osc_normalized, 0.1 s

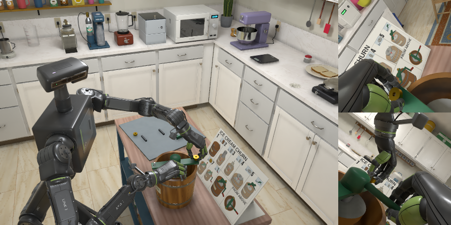R 523 -117 1039, 59 38 -71, 60 38 71, 7, tips 15 35 124, 21 60 125, 4 55 126, -12 52 122, -28 54 110. L 599 -6 1036, 2 0 -100, -96 27 -2, 18, tips 15 -30 124, 21 -62 126, 4 -64 125, -12 -57 122, -28 -59 109. Base. Camera 489 -1047 1946, -2 84 -54, 100 3 1

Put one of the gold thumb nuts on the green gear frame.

[0.000, 0.000, 0.000, 0.000, 0.000, 0.000, 1.00, 0.000, 0.000, 0.000, 0.000, 0.000, 0.000, 0.000, 0.000, 0.000, 0.000, 0.000, 0.000, 0.000, 0.000, 0.000, 0.002, 0.002, -0.006, 0.000, 0.000, 0.000, 0.93, -0.003, 0.054, 0.024, 0.001, -0.035, 0.018, -0.003, -0.017, 0.008, 0.000, 0.000, 0.000, 0.000, 0.000, 0.000, 0.000, 0.000, 0.000]
